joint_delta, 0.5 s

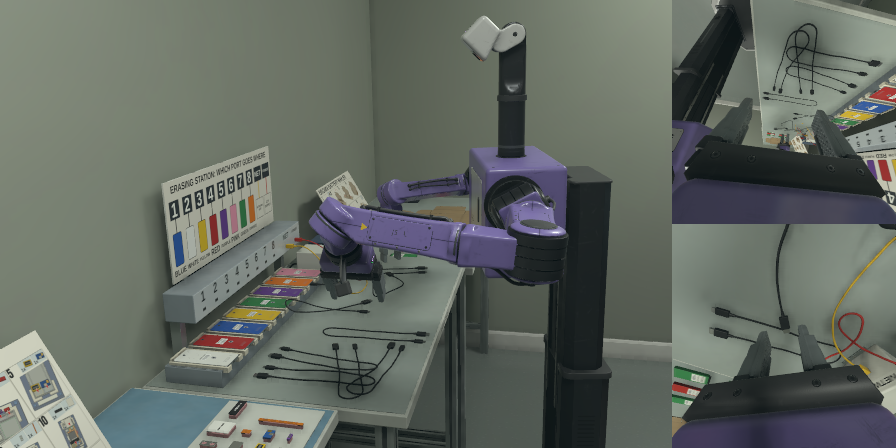R joints 125 114 45 123 -81 -104 107, 341 -478 67, 5 -9 -99, 86 51 0, 40. L joints 153 89 34 110 -17 -109 -45, 398 330 241, -12 -56 -82, 98 -21 0, 84. Torso joints 836. Base. Camera 316 1574 691, 9 -97 -24, -100 -8 -5

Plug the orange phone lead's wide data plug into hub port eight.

R506507447508446542497485 L500499500500501499501500 B500500500
